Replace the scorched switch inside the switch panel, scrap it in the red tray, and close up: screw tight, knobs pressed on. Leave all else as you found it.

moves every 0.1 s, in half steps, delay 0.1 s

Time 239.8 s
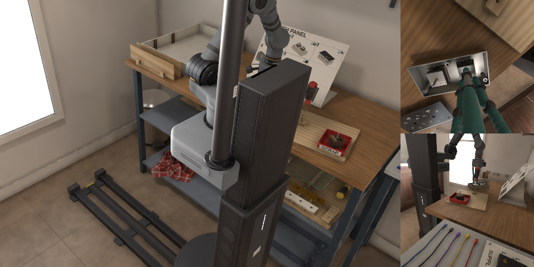C537 R580700581499600503566503425031e548585555

R467442535499500502540
R448460558497502503540
R434478575494508506540
R426492580492512510540
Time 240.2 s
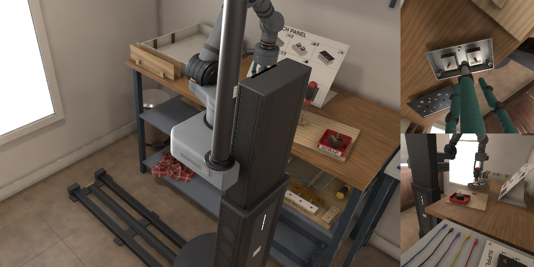C537 R572691590497600501565503424062e541582555

R424500580494514513540
R424502580494516513540
R424502580494516513540
R423502581494514513535
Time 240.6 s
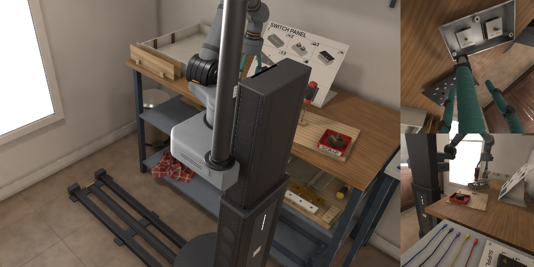C537 R555691607489599495555502417097e537587567

R425500582494514513500
R426502580494516513500
R426502578494516513500
R439512566494512511500
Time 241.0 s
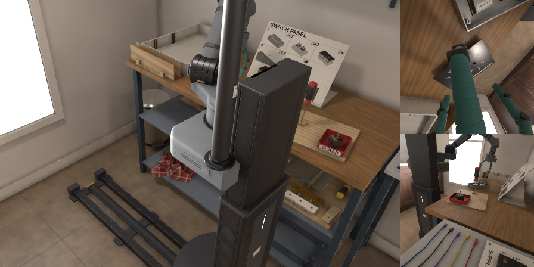C537 R536691627479597489544499410128e534597583

R459530545497508508500
R479548524500506506500
R494558511
R501548503e500526506
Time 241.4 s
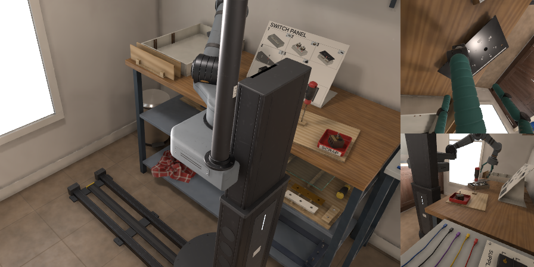C537 R530698633475596487540498408128e534604590

R502524501e496516499
Re499502497
hold
hold
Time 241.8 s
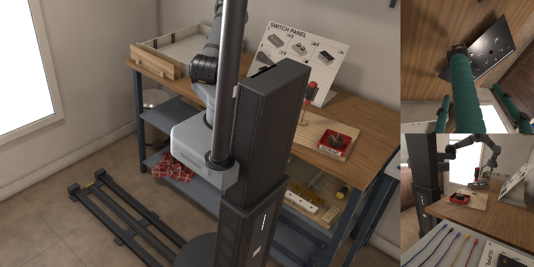C537 R531703633474596488540500408128e534608591

R495518496
R489536494
R487544494
R491544495
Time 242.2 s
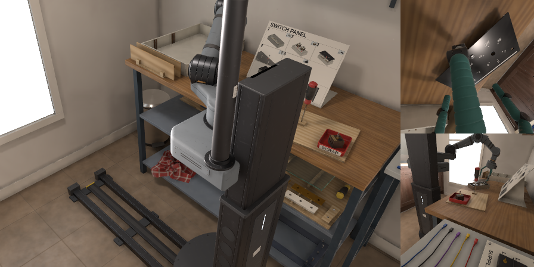C537 R529709632474596488540499408128e533610592

R489534494503500497500
R489526494504500495500
R489514494503500492500
R492506497503500491500
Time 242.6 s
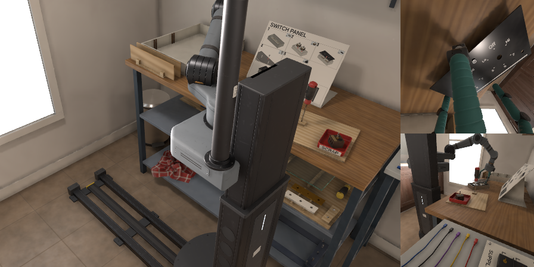C537 R527715631477597490540500408128e531612592

R496504501504500489500
R500504500503500491500
R501502498502500494500
R502500501501500496490
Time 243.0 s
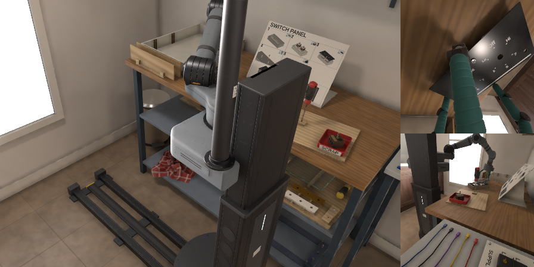C537 R526716631483598492540500408128e527611590

hold
R500500500
hold
hold
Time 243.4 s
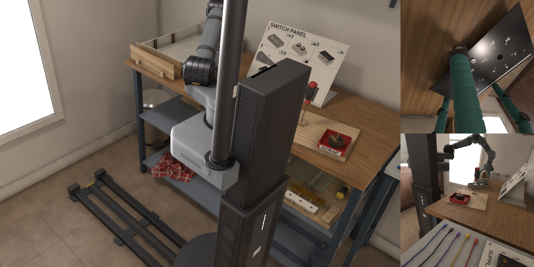C537 R526716631484599493540500408127e526610589

R500486500
R500470500
R500448500
R503432499
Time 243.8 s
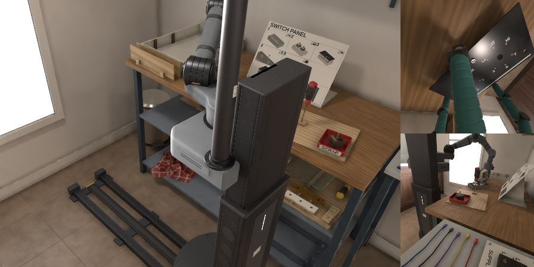C537 R526712631484599493540500408126e526608588

R513436494499502502500
R525450488
R548472478497504501500
R565488472498508499500
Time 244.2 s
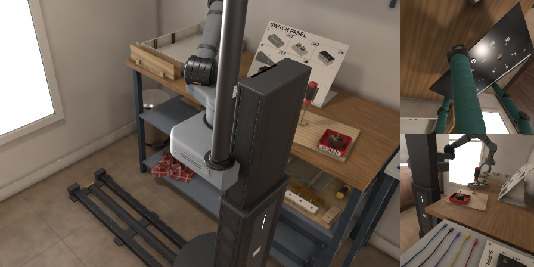C537 R530699629484598494539501408126e527601584

R573496466500508500500
R576498465500508500500
R578500465498508499500
R575500467498508499500
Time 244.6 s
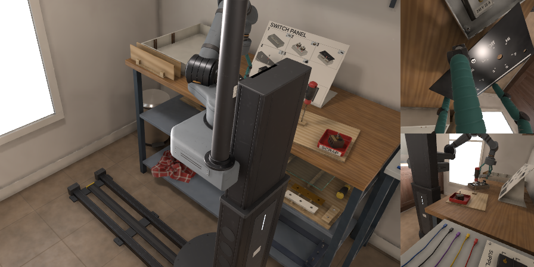C537 R549698621483598495532501405126e538597579

R575500467498508499500
R576498465498508499500
R576498465498508499500
R576500465498508499500
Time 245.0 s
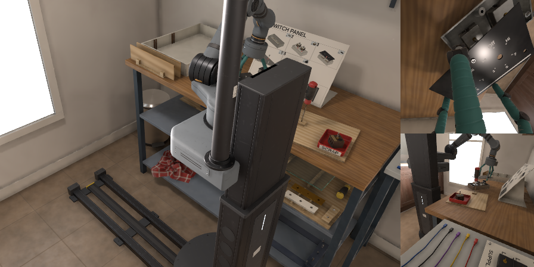C537 R563698615483598496527500404126e546597576

R578500465499508497500
R578498465499508497500
R576498465500508500500
R570500469500508500500
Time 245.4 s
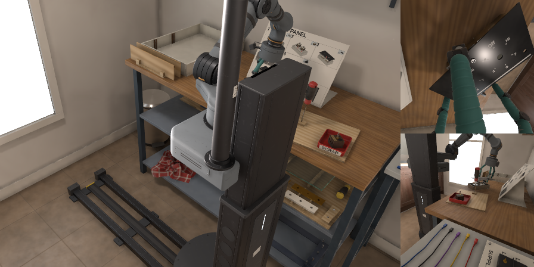C537 R580698607483598496521500402126e556597573

R543500481498506499500
R513498494
hold
hold
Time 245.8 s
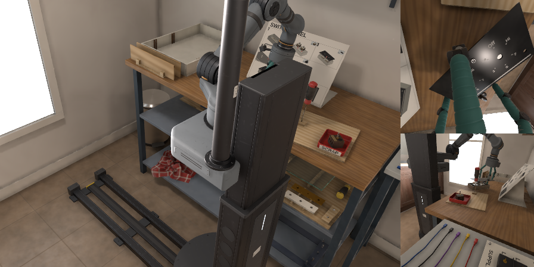C537 R588698604483598496518499402126e563598571

hold
hold
hold
R474502495
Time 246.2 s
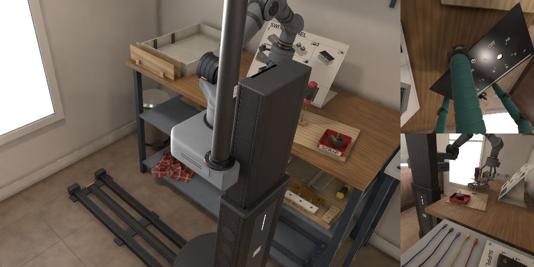C537 R588698604483598496518499402126e563598571

R452504492501502498500
R446504490
R455508491499502496500
R476522496500502494500
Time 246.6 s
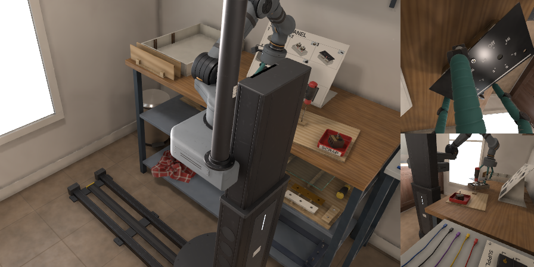C537 R578700602484599497517500401126e557595569

R492532499501500492500e477512499
R498534499500500494500
R501530498
R501524498
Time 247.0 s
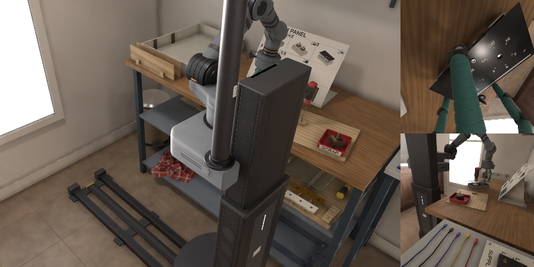C537 R576707602489599498516500401126e552597569

R500520500
R500512500
R500508500
R500504500499500502500
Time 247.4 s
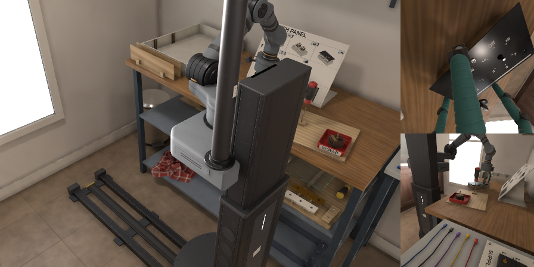C537 R576711602489599498516500401126e553600571

R500502500499500504500
R500500500499500508500
R500500500499500508500
R500500500500500506500
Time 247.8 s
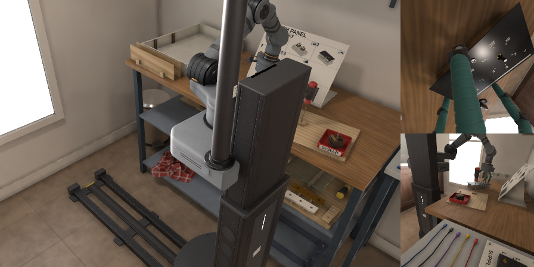C537 R576711602485599497516500401126e555601571

R498498499499500502500
R500498500
hold
hold
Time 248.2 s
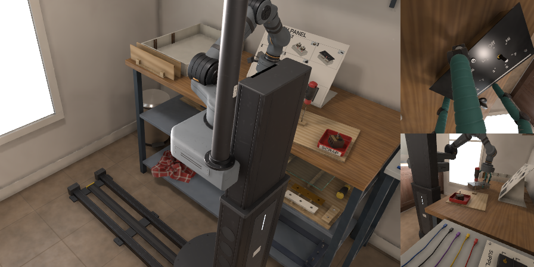C537 R576712602483599498516500401126e557601572

R501502498
R501506498
hold
hold
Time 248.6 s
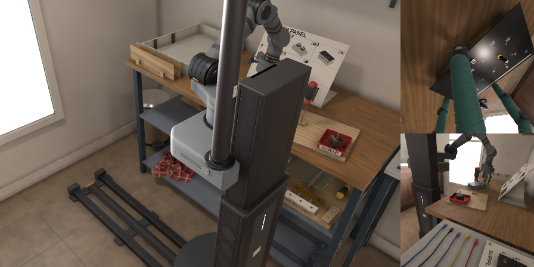C537 R576712601483599497516500401126e557602572

R500502500500500500510
hold
hold
R498498499498498506500
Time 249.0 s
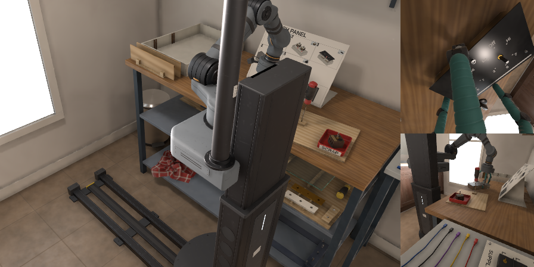C537 R576712601483598497516500401128e557602572

R497494501498498512500
R501492503499498515500
R504488501498498512500
R510472501
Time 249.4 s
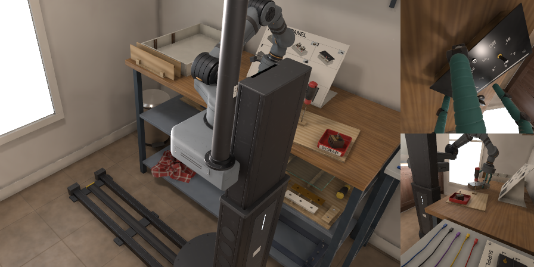C537 R577710602474596495518500402128e562603573

R516452501
R519438500501500503500
R522430497501500503460
R525420490500496500460
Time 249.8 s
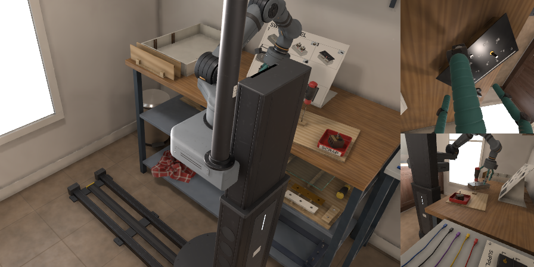C537 R580700602473596495518500402128e563599572

R526412479501490498460
R529418472503472497460
R535432466506450494460
R538444462510434491466
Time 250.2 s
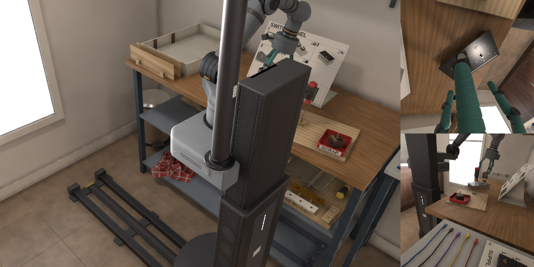C537 R586682597477597494533502406100e562591566

R539450461510426489500
R539450461510424489500
R541450461510424489500
R543456460510428489500
